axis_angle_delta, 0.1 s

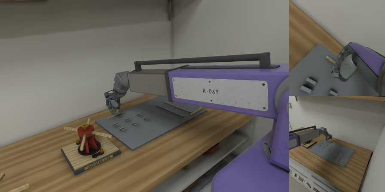R 843 17 32, -1 0 -100, 100 3 -1, 5, tips 17 31 104, 18 65 105, 6 36 86, -9 32 78, -18 33 70. Base. Camera -27 439 498, 76 -54 -37, -60 -79 -7

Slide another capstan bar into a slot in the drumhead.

position: 0.6 -0.6 -0.5; rotation: -0.38 -0.36 -0.85 1.5; gripper: 0.4; thumb: 0.0 0.1 0.1; index: 0.0 0.0 0.0; middle: 0.0 0.0 0.0; ring: 0.0 -0.1 -0.1; little: 0.0 0.0 0.0
base: 0.0 0.0 0.0
